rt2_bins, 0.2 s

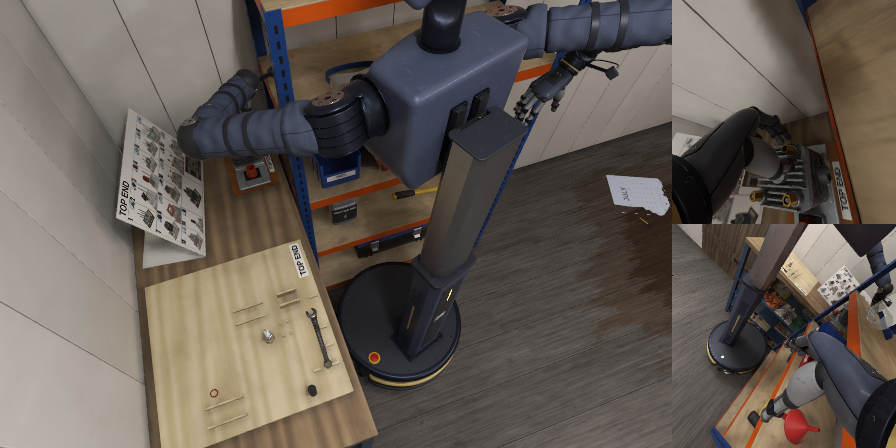R 18 -466 242, 0 0 -100, 13 99 0, 96, tips 15 -12 123, 21 106 124, 4 106 125, -13 107 122, -28 104 102. L 625 208 189, 0 0 -100, -100 -7 0, 25, tips 16 -27 125, 24 -67 125, 6 -67 125, -10 -40 66, -21 -39 60. Base. Camera -430 560 1135, 47 -30 -83, -59 -81 -4

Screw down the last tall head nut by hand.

0 128 128 128 128 128 128 0 128 128 128 128 128 128 128 128 128 128 128 128 128 128 128 128 128 129 128 129 128 214 127 126 128 128 130 128 128 130 128 128 128 128 128 128 128 128 128 128
